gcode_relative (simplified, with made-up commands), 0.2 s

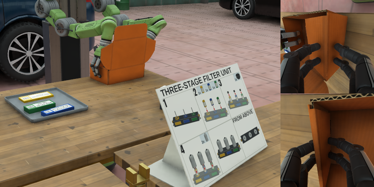R 509 -114 35, 3 -23 -97, -9 97 -23, 3, tips 18 -12 144, 18 7 143, -18 8 143, -18 -12 144. L 488 118 75, 6 -65 -76, -6 76 -65, 29, tips 19 22 147, 18 -23 146, -18 -22 146, -18 23 147. Base. Camera 2145 -1054 602, -76 56 -33, 58 81 3

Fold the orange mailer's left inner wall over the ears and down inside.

T1 G91 G1 X0.0 Y0.0 Z0.0 A0.0 B0.0 C0.0 S0.0
T1 M100 (ring) 0.0 0.2 -1.1
T2 G91 G1 X0.1 Y-3.1 Z-4.8 A10.8 B1.0 C0.1 S27.9
